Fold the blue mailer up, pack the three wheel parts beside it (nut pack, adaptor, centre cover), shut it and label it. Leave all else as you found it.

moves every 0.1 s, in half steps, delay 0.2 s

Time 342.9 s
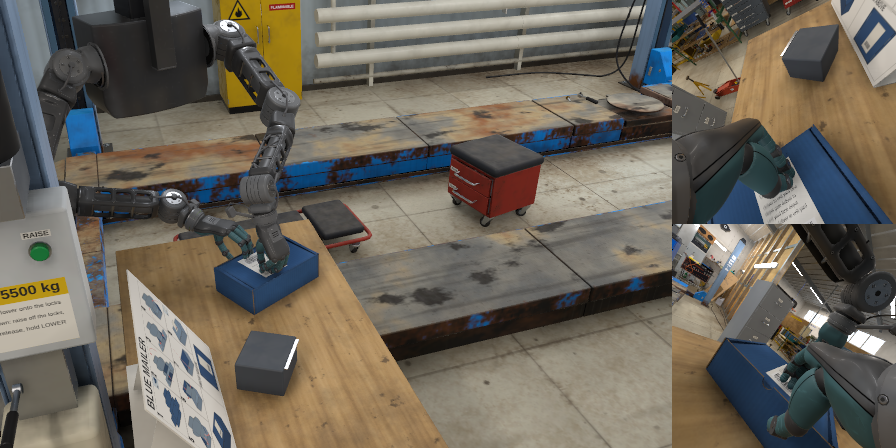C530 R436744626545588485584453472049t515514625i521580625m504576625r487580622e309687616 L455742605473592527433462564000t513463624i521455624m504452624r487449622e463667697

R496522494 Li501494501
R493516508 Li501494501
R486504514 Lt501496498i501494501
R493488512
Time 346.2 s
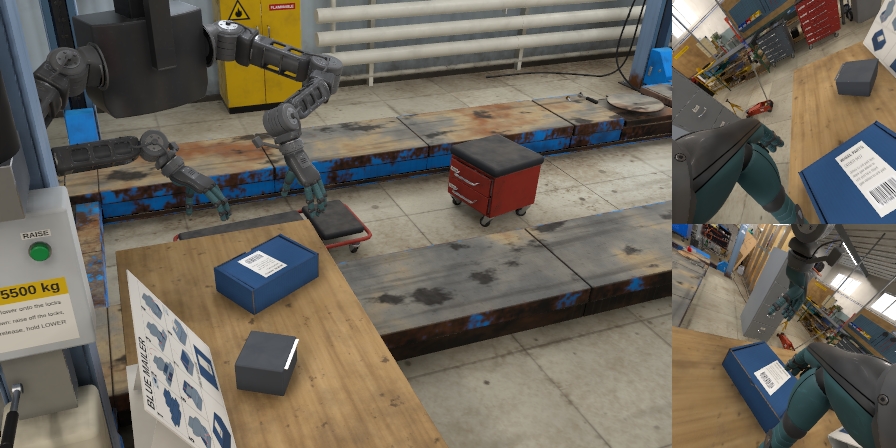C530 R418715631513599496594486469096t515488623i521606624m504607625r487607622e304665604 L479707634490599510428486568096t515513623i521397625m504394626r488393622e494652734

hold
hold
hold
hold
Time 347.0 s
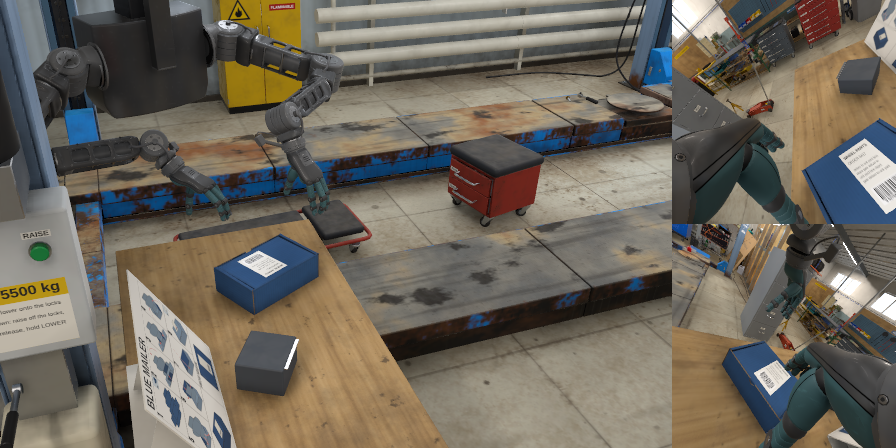C530 R418715631513599495594486468096t515488623i521606624m504607625r487607622e304665604 L479707634490599510428486568096t515513623i521398625m504394626r488393621e494652734

hold
hold
hold
hold
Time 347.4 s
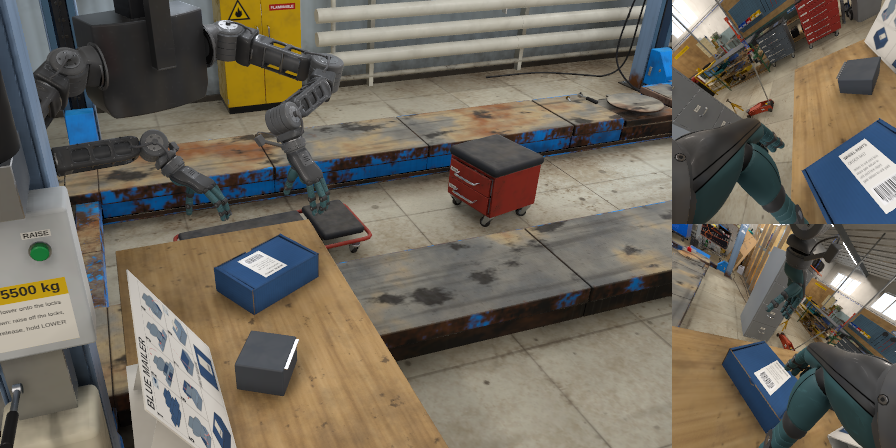C530 R418715631513599495594486468096t515488623i521606624m504607625r487607622e304665604 L479707634490599510428486568096t515513623i521398625m504394626r488393621e494652734

done
